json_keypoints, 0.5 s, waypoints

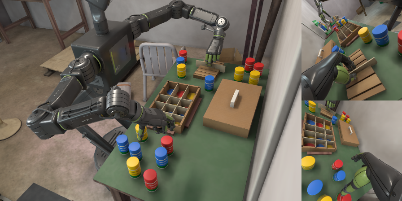R 451 -361 182, 0 0 -100, 65 76 0, 96, tips 15 -12 123, 24 105 124, 6 106 125, -10 40 67, -22 39 60. L 461 331 49, -1 -6 -100, 9 99 -6, 13, tips 15 -33 125, 24 -61 126, 6 -61 125, -10 -41 66, -21 -39 59. Base. Camera 750 -857 821, -39 65 -65, 89 44 -10
{"right": {"points": [451.3, -360.4, 301.9, 413.8, -404.7, 181.9, 488.9, -316.3, 181.9], "thumb": [15.1, -12.3, 123.0], "index": [23.7, 105.4, 124.3], "middle": [6.1, 106.3, 125.3], "ring": [-10.2, 39.8, 66.6], "little": [-21.6, 38.8, 60.2]}, "left": {"points": [462.4, 338.8, 168.5, 462.9, 347.3, 47.7, 459.9, 314.9, 49.8], "thumb": [14.8, -32.9, 124.6], "index": [23.7, -60.6, 125.5], "middle": [6.0, -60.6, 125.4], "ring": [-9.6, -40.6, 66.0], "little": [-21.4, -39.1, 59.5]}, "base": [0.0, 0.0, 0.000]}

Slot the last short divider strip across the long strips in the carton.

{"right": {"points": [451.5, -360.5, 301.8, 414.0, -404.8, 181.8, 489.1, -316.4, 181.7], "thumb": [14.9, -12.0, 123.1], "index": [23.1, 105.6, 124.3], "middle": [5.9, 106.3, 125.3], "ring": [-10.4, 39.9, 67.0], "little": [-21.4, 38.8, 60.0]}, "left": {"points": [462.1, 338.6, 162.8, 462.4, 342.3, 42.3, 460.2, 319.5, 43.8], "thumb": [14.8, -38.9, 124.6], "index": [23.7, -55.6, 125.5], "middle": [6.0, -55.6, 125.4], "ring": [-9.6, -40.6, 65.6], "little": [-21.1, -39.3, 58.8]}}
